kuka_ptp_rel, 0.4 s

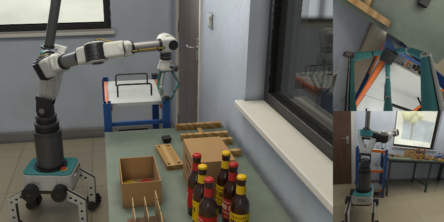R joints 128 35 -114 63 -69 92 12, 712 -231 907, -1 -1 -100, -98 -19 1, 46, tips 0 -27 196, 28 13 198, -27 13 198. Torso joints 174. Base. Camera 810 -2407 1620, -4 94 -34, 100 4 -1

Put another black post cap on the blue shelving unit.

PTP_REL {A1 0.94, A2 0.15, A3 0.28, A4 -0.22, A5 0.03, A6 0.77, A7 0.25}
GRIP(57.7)
SET_thumb({thumb_x 0.0, thumb_y -8.8, thumb_z 2.8})
SET_index({index_x 3.2, index_y 5.2, index_z 1.2})
SET_middle({middle_x -4.0, middle_y 5.0, middle_z 1.2})
